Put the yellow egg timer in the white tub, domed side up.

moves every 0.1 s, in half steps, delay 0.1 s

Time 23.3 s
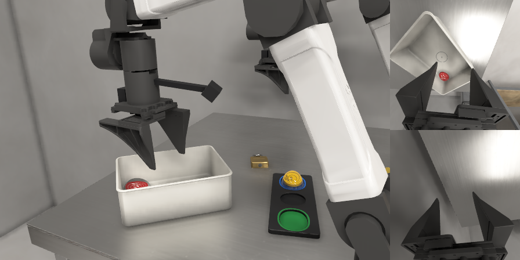C519 R572558502501600498441499419075 L485559383501600500441501419075

hold
L509500502500504500500
L522500506502512502500
L541500513505522503500
L561500521509534504500
L575498528511542504500
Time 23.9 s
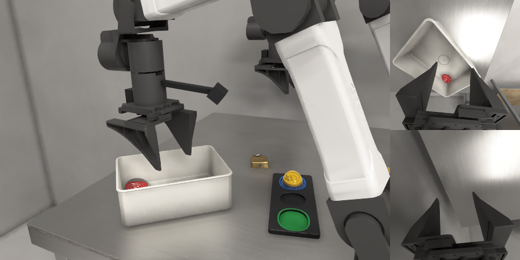C519 R572558502501600498441499419075 L491560384501600501433501425075

L583498531513546504500
L587500530511548504500
L589500528511548504500
L591502529511548504500
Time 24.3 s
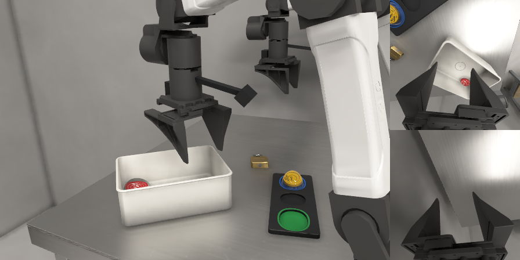C519 R572558502501600498441499419075 L505560390500600507416504446075

L591502529513548504500
L591504529513548506500
L591506529513548506500
L589510530511548504500
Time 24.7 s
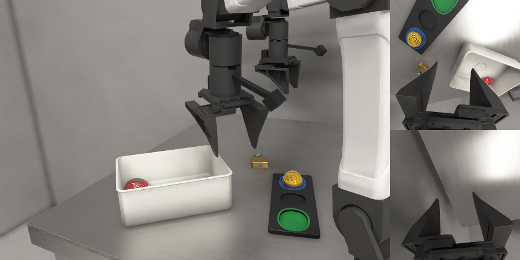C519 R572558502501600498441499419075 L520561394500599514404504471075

L587514530511548504500
L585516529511548504500
L587518528513548504500
L581524527513546502500
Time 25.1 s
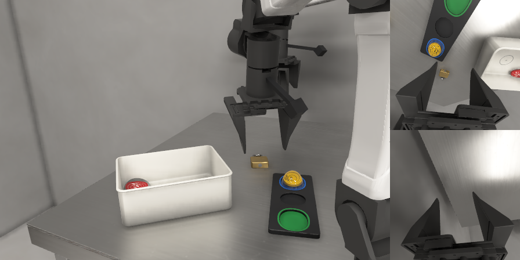C519 R572558502501600498441499419075 L534564399502598520400503499075

L574534527511546502500
L559538519509540502500
L539538511509532502500
L523530504506522501500
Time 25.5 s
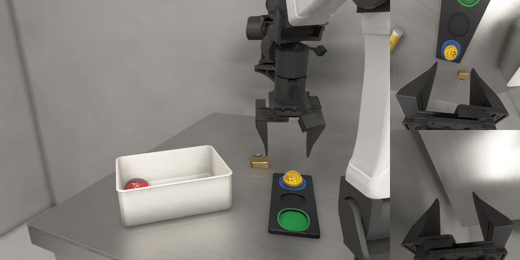C519 R572558502501600498441499419075 L544569403506597524402500521075

L513518502
hold
hold
L506504499502504500495
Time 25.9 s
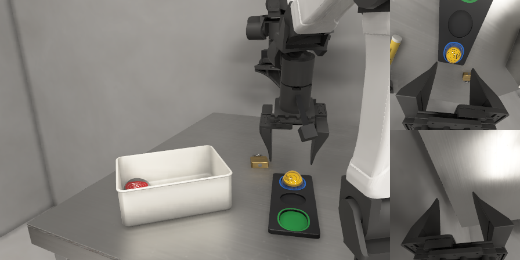C519 R572558502501600498441499419075 L545572403506597525403500525075

L510520498
L512536500502504500496
L512548500502504500500
L510550498500504500496
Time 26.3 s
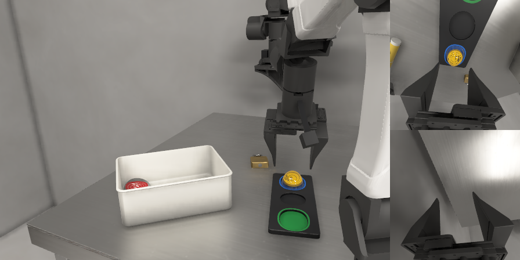C519 R572558502501600498441499419075 L547576403506596526404499527066

L506546497
L503540495498502498496
hold
L504518497
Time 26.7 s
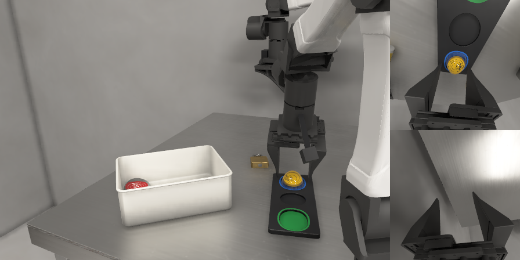C519 R572558502501600498441499419075 L547582403507596526404500527058

L504510497
L501510496498500498496
hold
L503508495498502500496
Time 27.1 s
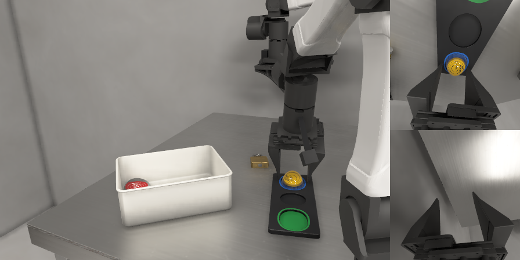C519 R572558502501600498441499419075 L547582403507596526404500527054

hold
L502508498498500498496
hold
L504506497498502500496
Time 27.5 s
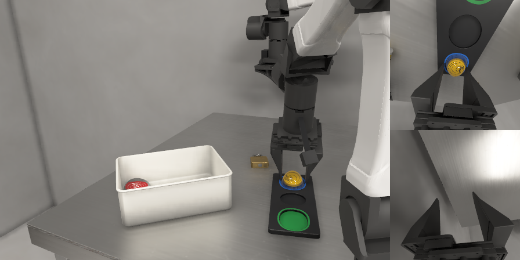C519 R572558502501600498441499419075 L547582403507597525404500527046

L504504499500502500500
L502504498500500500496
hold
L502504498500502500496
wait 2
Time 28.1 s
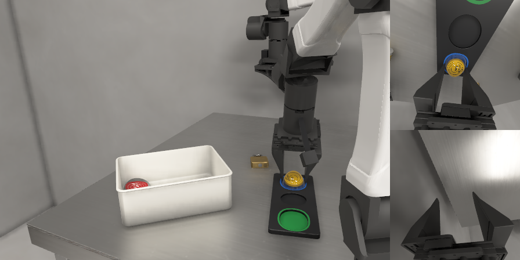C519 R572558502501600498441499419075 L547582403507597525404500528041

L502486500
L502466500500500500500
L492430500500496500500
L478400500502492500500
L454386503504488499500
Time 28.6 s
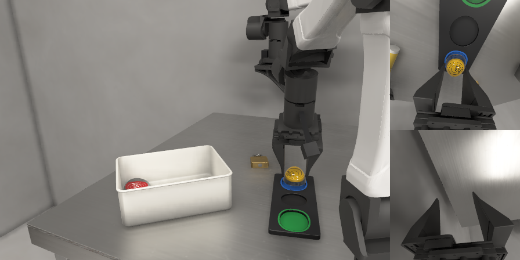C519 R572558502501600498441499419075 L546575402507597523403501526042

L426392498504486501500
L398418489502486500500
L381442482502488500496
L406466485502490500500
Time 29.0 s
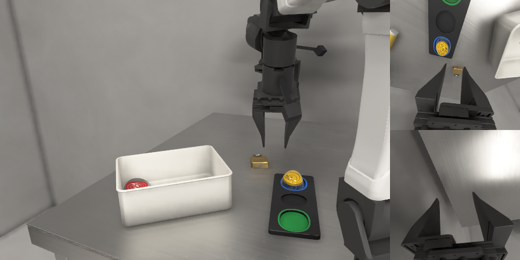C519 R572558502501600498441499419075 L531560401504597525402500518034

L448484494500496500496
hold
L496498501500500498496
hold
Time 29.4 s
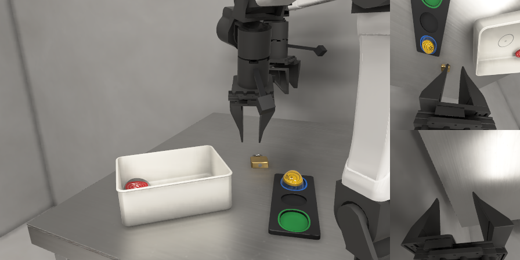C519 R572558502501600498441499419075 L524558400503597525401499515026

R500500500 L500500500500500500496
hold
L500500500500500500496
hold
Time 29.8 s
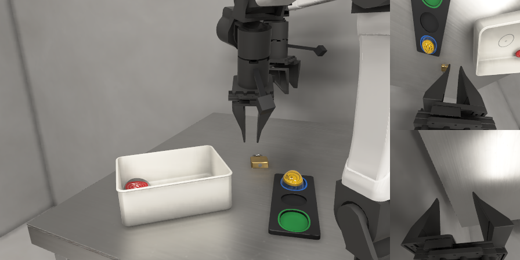C519 R572558502501600498441499419075 L524558400503597525401499516018

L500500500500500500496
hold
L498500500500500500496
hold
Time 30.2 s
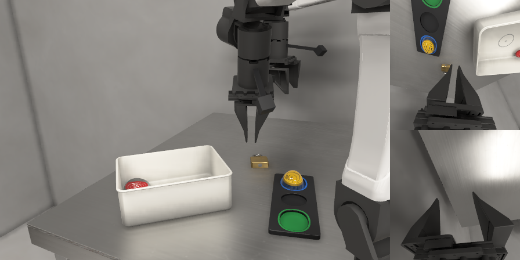C519 R572558502501600498441499419075 L524558400503597525401499515009

L500500500500500500497
hold
L502500500500500500540
L519500503500500500540
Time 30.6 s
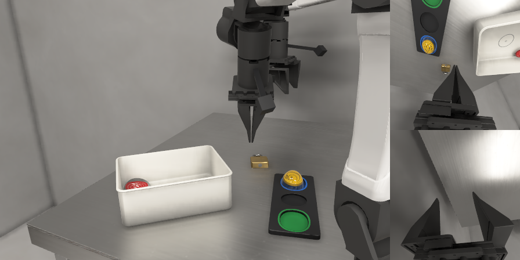C519 R572558502501600498441499419075 L525558400503597525401499516012

L540502507500502500540
L571508511500504500540
L592518513500506500523
L594534515502506500500
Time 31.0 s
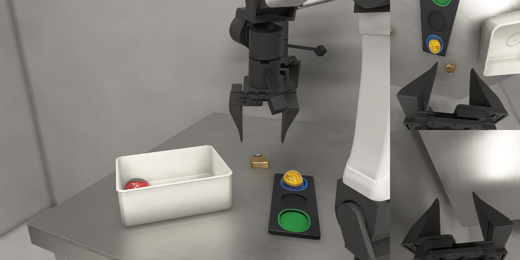C519 R572558502501600498441499419075 L534560402504597525402500518075

L584552512502504500500
L560560507
L535556501500502500500
L516540501
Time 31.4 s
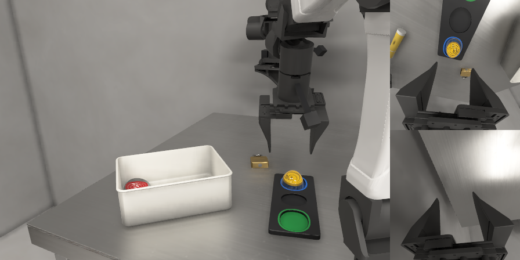C519 R572558502501600498441499419075 L546568403506597526402500520075

L506524499
hold
hold
L503532493498496500497
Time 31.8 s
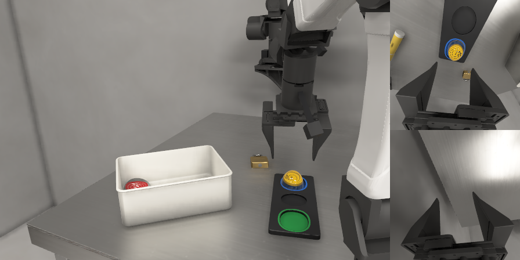C519 R572558502501600498441499419075 L547570404506596526402500521075

L504554491498492500500
L504564491496490501496
L503560493
L502550498498494502496
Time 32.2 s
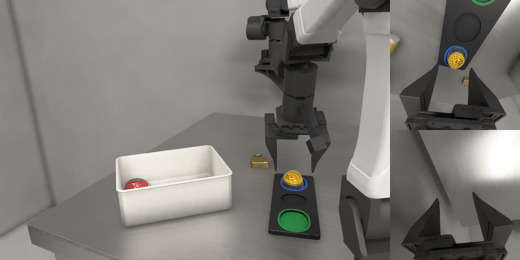C519 R572558502501600498441499419075 L547578403505597526401500517068

L501540496
L501528496498498500496
hold
L501510496498500500497
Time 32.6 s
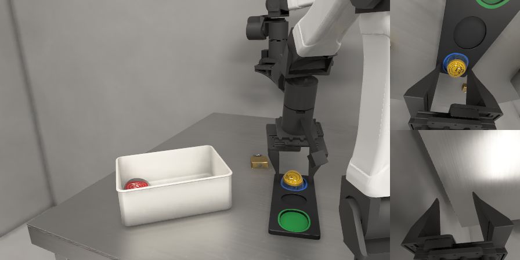C519 R572558502501600498441499419075 L547582403504596526401500516060

hold
L499510496498498500496
hold
L501510496498500500496
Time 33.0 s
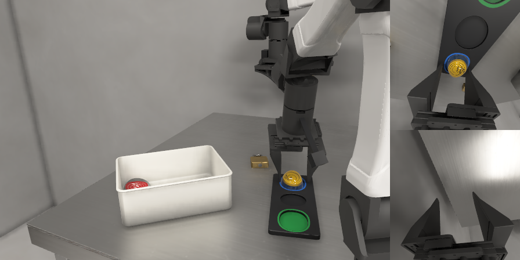C519 R572558502501600498441499419075 L547582403504596526401500516053

hold
L499510494498500500496
hold
L501510494498500500496
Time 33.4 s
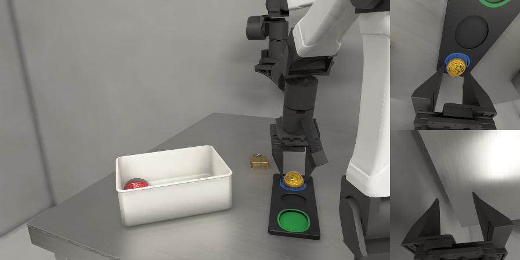C519 R572558502501600498441499419075 L547582403505596527401500516045

hold
L499510494496498501496
hold
L501510494498500500496
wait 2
L499490494
L497468493496498501500
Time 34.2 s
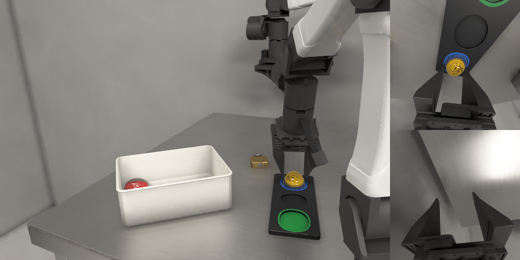C519 R572558502501600498441499419075 L547582403505596527401500516042

L491434494496496501500
L478402502502492502500
L450386505507488503500
L422390499504486501500
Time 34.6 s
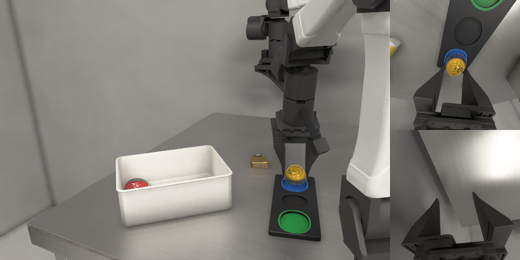C519 R572558502501600498441499419075 L545573402504597524401501513042

L398410487502484502500
L382430482502486502500
L374456481502486500500
L366476483500486500500
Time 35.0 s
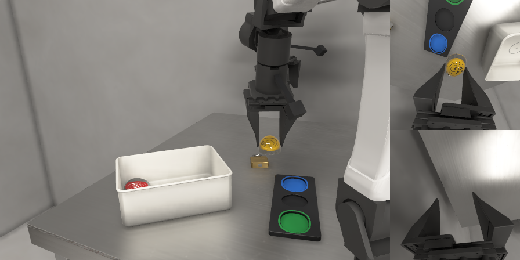C519 R572558502501600498441499419075 L531560400501597525400500505042

L364490483500486500500
L364496479500486500500
L368500480500488498500
L377506483500488498500
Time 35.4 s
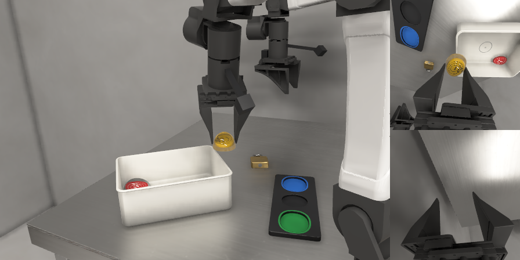C519 R572558502501600498441499419075 L505558397498597525400499495042

L400516487500490498500
L429522489500492500500
L460518493
L478508500
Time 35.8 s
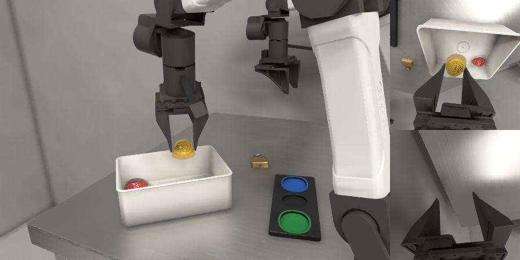C519 R572558502501600498441499419075 L490561394497597524401500489042

hold
hold
L490516512
L489536514504502501500
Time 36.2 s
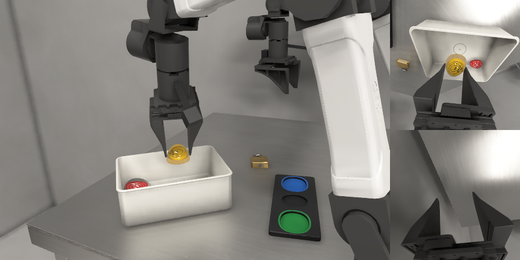C519 R572558502501600498441499419075 L489561394497597523401500489042

L489562514
L496582509504502499500
L499590504
L500584502502502498500
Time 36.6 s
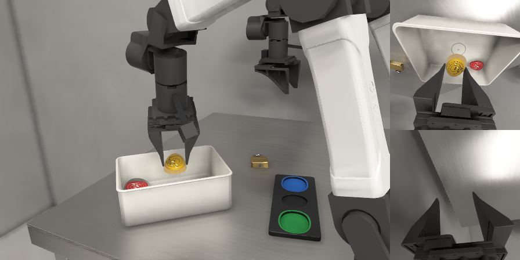C519 R572558502501600498441499419075 L487571396496596526401499489042

L500566500502502498500
L500550498
L500540498
L500536498
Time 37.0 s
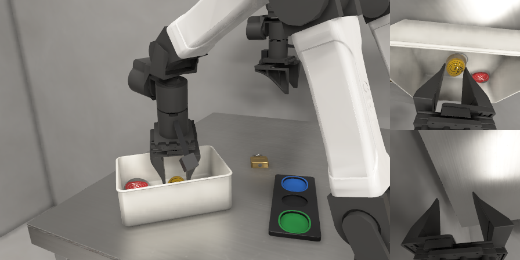C519 R572558502501600498441499419075 L487580397496596527401499490042

L502528498
L502520498
hold
hold
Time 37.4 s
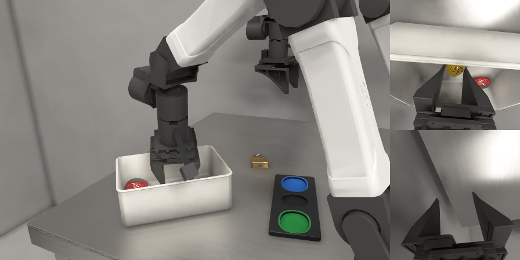C519 R572558502501600498441499419075 L487583397496596527401499490042

L502514498500502498517
hold
hold
hold
L502504498
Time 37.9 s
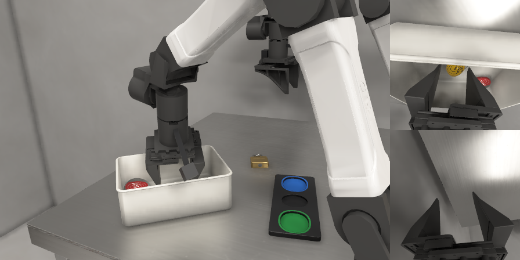C519 R572558502501600498441499419075 L487583397496596527401499490059

L504488497
L504462499
L500428502
L497394507504500501517
L497370505
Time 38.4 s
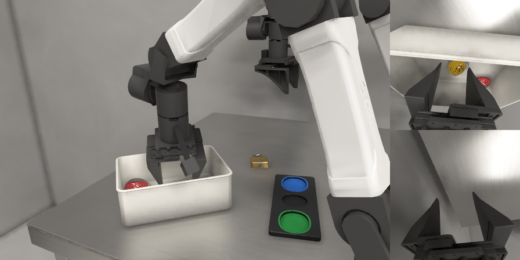C519 R572558502501600498441499419075 L488578396499597524401501490059

L509368492
L526382477
L538408466
L538432466
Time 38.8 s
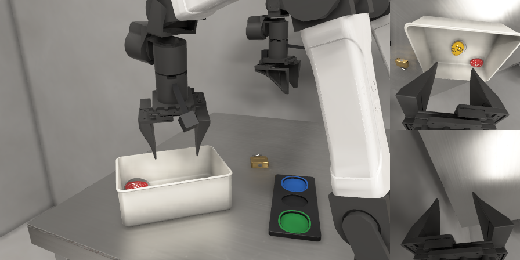C519 R572558502501600498441499419075 L490558394498597526401500490075

L526452475
L514470487
hold
hold
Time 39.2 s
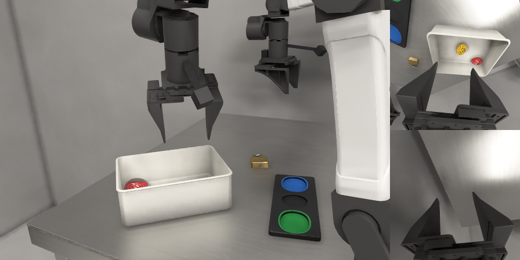C519 R572558502501600498441499419075 L494552390498597526401500490075

hold
hold
hold
hold
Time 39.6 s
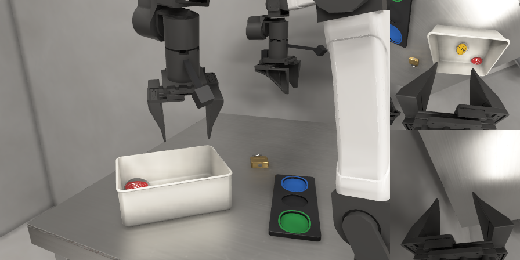C519 R572558502501600498441499419075 L494552390498597526401500490075

hold
hold
hold
hold
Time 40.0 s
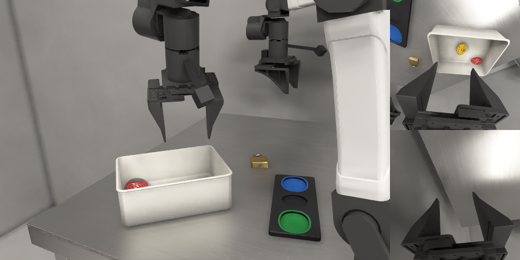C519 R572558502501600498441499419075 L494552390498597526401500490075

done
